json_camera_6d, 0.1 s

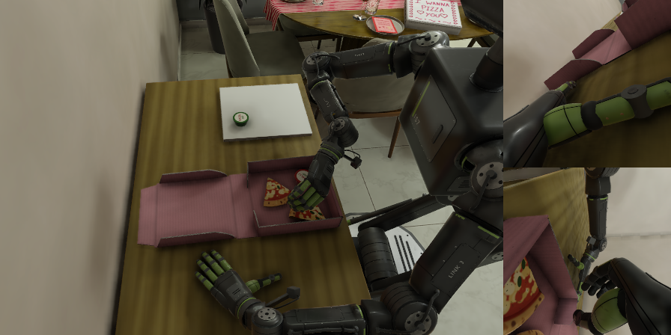R 117 88 942, -74 55 39, 7 64 -77, 31, tips 15 24 125, 21 70 125, 4 70 126, -12 71 121, -28 73 109. L -62 317 930, -25 38 89, 56 81 -19, 96, tips 122 -1 37, 27 -144 97, 4 -154 102, -18 -144 99, -39 -121 88. Base. Camera 1683, 1 -62 -78
{"right": {"position": [0.117, 0.088, 0.942], "rotation": [0.669, 0.539, 0.512, 0.071, 0.639, -0.766], "gripper": 0.031, "thumb": [0.015, 0.024, 0.125], "index": [0.021, 0.070, 0.125], "middle": [0.004, 0.070, 0.126], "ring": [-0.012, 0.071, 0.121], "little": [-0.028, 0.073, 0.109]}, "left": {"position": [-0.062, 0.317, 0.930], "rotation": [0.789, -0.454, 0.413, 0.561, 0.806, -0.187], "gripper": 0.096, "thumb": [0.122, -0.001, 0.037], "index": [0.027, -0.144, 0.097], "middle": [0.004, -0.154, 0.102], "ring": [-0.018, -0.144, 0.099], "little": [-0.039, -0.121, 0.088]}, "base": [0.000, 0.000, 0.000]}

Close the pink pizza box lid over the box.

{"right": {"position": [0.153, 0.103, 0.934], "rotation": [0.636, 0.533, 0.558, 0.125, 0.643, -0.756], "gripper": 0.031, "thumb": [0.015, 0.024, 0.125], "index": [0.022, 0.070, 0.126], "middle": [0.004, 0.070, 0.125], "ring": [-0.012, 0.071, 0.121], "little": [-0.027, 0.073, 0.109]}, "left": {"position": [-0.062, 0.317, 0.930], "rotation": [0.791, -0.453, 0.412, 0.560, 0.807, -0.187], "gripper": 0.096, "thumb": [0.121, 0.001, 0.035], "index": [0.027, -0.143, 0.097], "middle": [0.004, -0.154, 0.101], "ring": [-0.018, -0.144, 0.099], "little": [-0.039, -0.121, 0.088]}, "base": [0.000, 0.000, 0.000]}
